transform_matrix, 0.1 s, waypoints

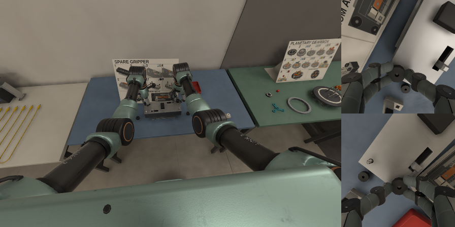R 636 -108 895, 0 0 -100, 72 69 0, 15, tips 0 -17 144, 12 16 146, -12 15 146. L 635 102 894, 1 -1 -100, -91 -41 0, 16, tips 0 17 145, 12 -16 146, -12 -16 147. Base. Camera 126 -7 1530, 54 -5 -84, -10 -100 0
right matrix: -0.693 0.721 0.002 0.636 0.721 0.693 0.003 -0.108 0.001 0.003 -1.000 0.895; gripper: 0.015; thumb: 0.000 -0.017 0.144; index: 0.012 0.016 0.146; middle: -0.012 0.015 0.146
left matrix: 0.410 -0.912 0.006 0.635 -0.912 -0.410 -0.006 0.102 0.008 -0.003 -1.000 0.894; gripper: 0.016; thumb: 0.000 0.017 0.145; index: 0.012 -0.016 0.146; middle: -0.012 -0.016 0.147
base: 0.000 0.000 0.000

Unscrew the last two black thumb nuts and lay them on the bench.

right matrix: -0.996 0.087 -0.002 0.636 0.087 0.996 0.004 -0.109 0.003 0.003 -1.000 0.895; gripper: 0.001; thumb: 0.000 0.005 0.133; index: 0.012 -0.002 0.139; middle: -0.012 -0.003 0.139
left matrix: 0.908 -0.419 -0.001 0.635 -0.419 -0.908 -0.002 0.102 0.000 0.003 -1.000 0.895; gripper: 0.002; thumb: 0.000 -0.007 0.133; index: 0.012 0.004 0.137; middle: -0.012 0.006 0.137
base: -0.001 0.000 0.000
